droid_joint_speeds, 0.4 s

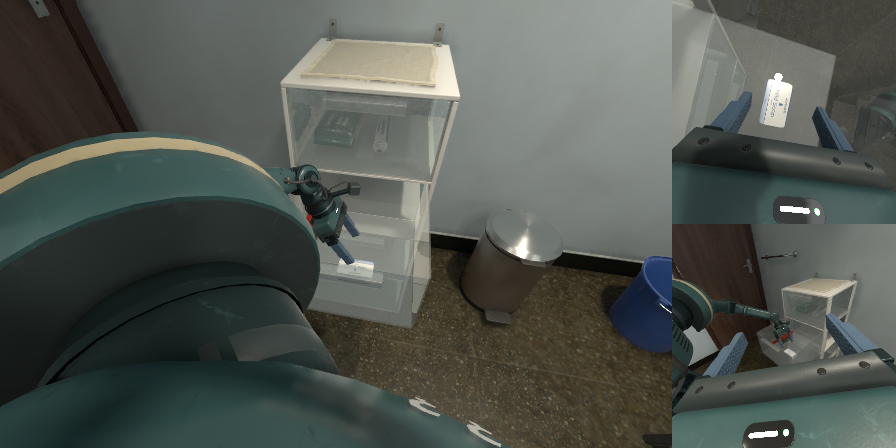R joints 47 32 -19 113 -66 67 -39, 412 -48 559, -2 100 -7, 99 3 13, 110. L joints -17 68 -2 87 -78 52 -63, 385 460 119, 36 -42 -84, -70 -71 6, 85. Torso joints 197. Camera 75 68 680, 40 59 -70, 83 -56 0

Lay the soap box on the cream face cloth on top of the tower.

[0.00, 0.00, 0.00, 0.00, 0.00, 0.00, 0.00, 0.00, 0.11, -0.02, -0.14, -0.03, -0.15, 0.00, -0.05, 0.22, 0.000]
